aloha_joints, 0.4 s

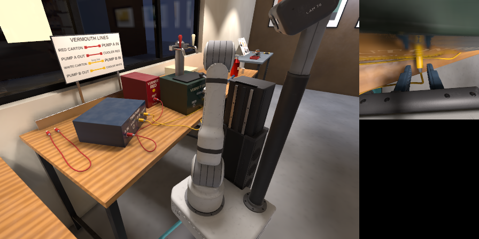R joints 142 14 103 15 34 -73, -384 -388 78, -29 -41 -86, -93 -10 36, 30. Torso joints 310. Base. Camera 443 285 507, -57 -66 -49, -76 65 0
[2.478, 0.249, 1.802, 0.262, 0.593, -1.273, 0.28, 0.310, 0.000, 0.000, 0.000]

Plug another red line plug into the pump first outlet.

[2.461, 0.055, 1.833, 0.201, 0.754, -1.187, 0.28, 0.310, 0.000, 0.000, 0.000]
